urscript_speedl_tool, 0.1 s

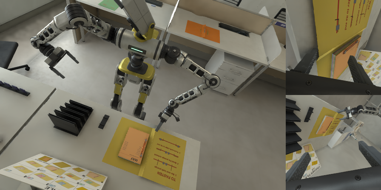R -300 730 656, 79 46 -41, 61 -58 54, 110. L 283 1021 456, -43 61 -66, -33 -79 -52, 70. Base. Camera 1064, 14 80 58, 98 -17 0

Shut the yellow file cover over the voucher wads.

speedl(in_tool([0.000, 0.000, 0.000, 0.00, 0.00, 0.00]), a=5) # right
rq_move(0) # right
speedl(in_tool([-0.015, 0.025, -0.013, 0.00, 0.00, 0.00]), a=5) # left
rq_move(93) # left
set_base([0.000, 0.000, 0.00])
